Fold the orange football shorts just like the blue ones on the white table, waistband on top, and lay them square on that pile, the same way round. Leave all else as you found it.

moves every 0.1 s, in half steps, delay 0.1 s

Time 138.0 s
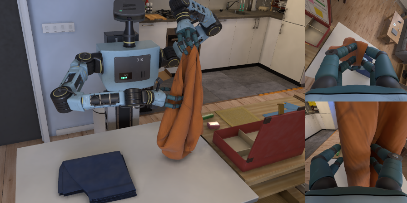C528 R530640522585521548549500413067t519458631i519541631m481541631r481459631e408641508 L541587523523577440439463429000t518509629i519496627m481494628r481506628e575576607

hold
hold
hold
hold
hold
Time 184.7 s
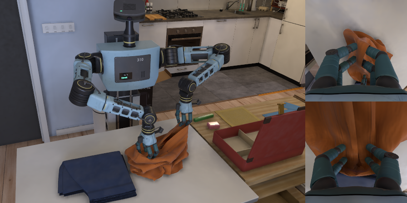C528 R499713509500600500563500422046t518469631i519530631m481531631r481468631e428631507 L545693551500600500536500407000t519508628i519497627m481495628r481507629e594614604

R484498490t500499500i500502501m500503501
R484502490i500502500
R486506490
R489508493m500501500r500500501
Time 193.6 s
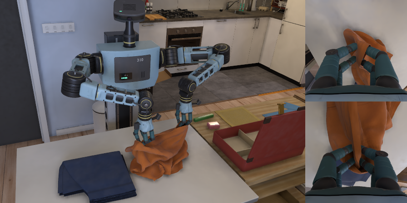C528 R495691506500600500563500422000t519490628i519505627m481508628r481492628e420621506 L545693551500600500536500407000t519508628i519497627m481495628r481507629e594614604

hold
hold
hold
R493484502497502497500 L499482498498500500500
R487466503493504496500 L500464494494498499500
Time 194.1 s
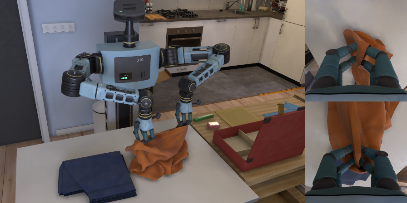C528 R495691506500600500563500422000t519490628i519505627m481508628r481492628e420621506 L545693551500600500536500407000t519508628i519497627m481495628r481507629e594614604

R483452504491506496500 L498450491491498496500
R483448504491506496500e474466504 L497444489489498495500
R483446504491506496500 L497442489491500496500
R483446502491506496500 L499442487491500496500
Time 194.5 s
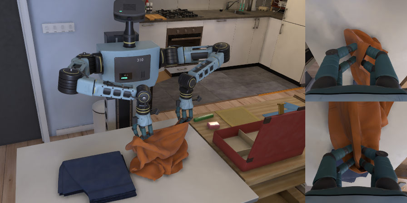C528 R493685506502600496561496421000t519490628i519505627m481509628r481492628e417617506 L545687549501600496537496407000t519508628i519497627m481495628r481507628e594612606

R483448502491508496500 L499444489491498496500
R483448504491508496500 L499444489488498497500
R483446504489508495500 L499444489488498497500
R484446504489506495500 L499442489489498495500
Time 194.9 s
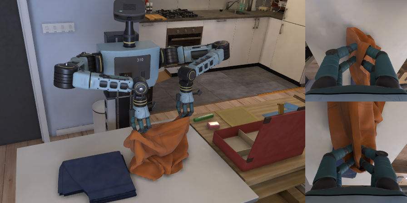C528 R491676506504599491558490419000t519490628i519505627m481509628r481492628e412612507 L545678547504599490538490408000t519508628i519497627m481495628r481506628e594610608

R484446504489506495500 L497442489489498495500
R484446504491506496500 L497442489489500495500
R485446502491508496500 L497444489491500496500e497476505
R485446502491508496500 L499444489491500496500
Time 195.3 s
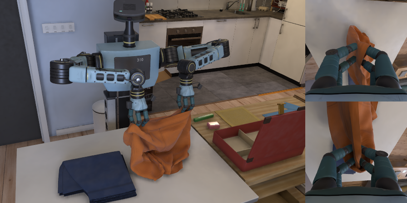C528 R489668506507599484555483418000t519490628i519505627m481509628r481492628e409609508 L545669545506599484538483409000t519508628i519497627m481495628r481506628e594608610

R485446502491506496500 L499444489489498495500m500533474
R485446502491506496500 L499444489488498497500
R487444501489506495500 L498444491488498497500
R487446501489508495500e486470513 L498444491489498495500
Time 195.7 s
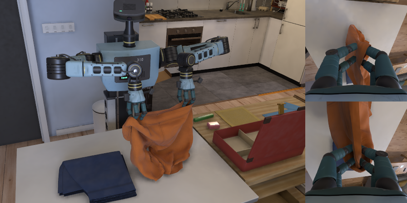C528 R487659506509597479551478417000t519490628i519505627m481509628r481492628e406605509 L545660543508597479538477410000t519508628i519497627m481495628r481506628e593604610

R487446501489508495500e486472513 L498444491489498495500
R488446499491508496500 L496444491489498495500
R488446499491506496500 L497444489489500495500
R488444499491504496500 L497444489489500495500
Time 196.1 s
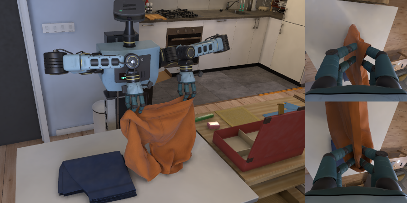C528 R485651506511596473547471416000t519490628i519505627m481509628r481492628e403601511 L545651541510596473538471412000t519508628i519497627m481495628r481506628e592602611

R490446499489504495500 L496444491489500495500
R490444499489504495500 L498444491489500495500
R489446501489504495500 L498444491489502495500e491478504
R489444501489502493500 L498444491489502495500
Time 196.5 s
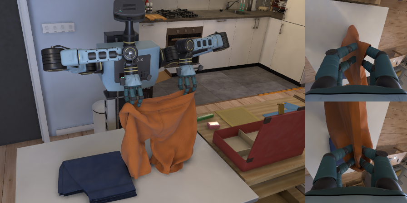C528 R484642505513594468544466417000t519490628i519505627m481509628r481492628e401598513 L545642539513594467537465414000t519508628i519497627m481495628r481506628e591599611

R488446499489502493500i500470477 L498444491489502495500
R488446499489504493500 L498444491489500495500
R490444499489504495500 L498444491489500495500
R490444499489504495500e490478514 L498446493489500495500i500531475
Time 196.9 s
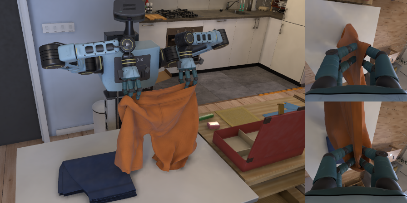C528 R482633505515591462541459419000t519490628i519505627m481509628r481492628e399595515 L545633537515591462536459416000t519508628i519496627m481495628r481506628e589596612

R490444499489504495500e490478514 L498446491489502495500
R490446499491504494500e490480514 L496446493489502495500
R490444499491502494500 L496444491489500495500
R490444499489502493500 L498444491489500495500
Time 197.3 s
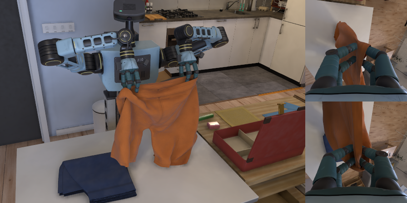C528 R481625504517588457538453420000t519490628i519505627m481509628r481492628e397592517 L545624535517588456534453418000t519508628i519496627m481495628r481506628e588593611

R490444499489504495500 L498444491489500495500
R489446501489504495500 L498446493489502495500
R491444502489504495500 L498446493489500495500
R491444502489502493500 L498446493489500495500
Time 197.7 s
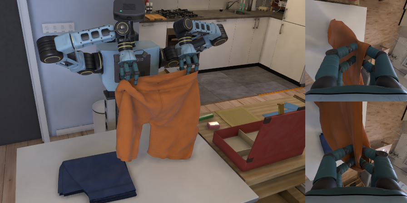C528 R480616503519585452535448422000t519490628i519505627m481509628r481492628e396589519 L544616533519585452533448421000t519508628i519496627m481495628r481506628e587590611

R490444499489502493500 L498444491489500495500
R490444499489502493500 L498446491489502495500e487480501
R490446499489504495500 L498444491489502495500
R491444502489504495500 L498446493489500495500
